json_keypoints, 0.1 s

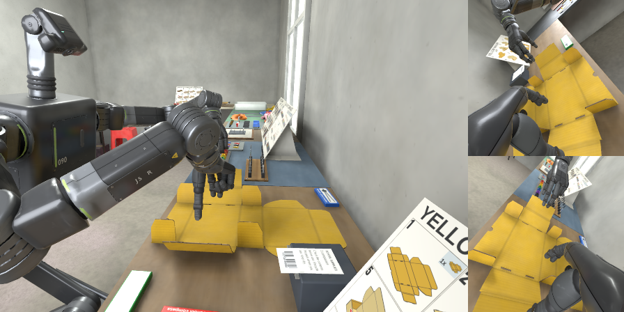R 531 -168 146, -3 4 -100, 23 97 4, 93, tips 15 -8 124, 23 100 126, 7 101 125, -10 40 66, -21 39 60. L 495 152 148, 9 -4 -99, -20 98 -6, 88, tips 15 3 124, 23 -97 127, 6 -102 125, -10 -40 66, -21 -39 60. Base. Camera 631 -732 421, -7 96 -28, 100 7 0
{"right": {"points": [535.2, -173.2, 266.0, 518.3, -222.8, 144.2, 544.0, -112.7, 148.2], "thumb": [15.3, -7.6, 124.1], "index": [23.3, 100.1, 125.6], "middle": [6.5, 101.0, 125.3], "ring": [-9.7, 40.4, 66.1], "little": [-21.4, 39.0, 59.6]}, "left": {"points": [483.9, 157.5, 267.1, 484.4, 205.0, 144.4, 506.0, 99.3, 151.1], "thumb": [14.9, 3.4, 124.3], "index": [23.1, -97.5, 126.8], "middle": [6.3, -101.7, 125.3], "ring": [-9.6, -40.4, 66.2], "little": [-21.5, -39.0, 59.8]}, "base": [0.0, 0.0, 0.000]}

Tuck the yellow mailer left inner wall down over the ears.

{"right": {"points": [588.8, -150.4, 261.1, 566.5, -190.1, 140.9, 582.1, -99.3, 143.3], "thumb": [15.3, 5.4, 124.1], "index": [23.3, 89.1, 125.6], "middle": [6.5, 89.0, 125.3], "ring": [-9.8, 40.5, 65.2], "little": [-21.0, 39.0, 59.0]}, "left": {"points": [421.6, 148.2, 257.0, 449.8, 181.0, 136.5, 459.9, 93.1, 148.0], "thumb": [14.9, -8.6, 124.3], "index": [24.2, -92.2, 125.0], "middle": [6.3, -89.7, 125.3], "ring": [-9.7, -40.7, 66.3], "little": [-20.5, -38.9, 59.9]}, "base": [-0.1, -0.2, 0.000]}
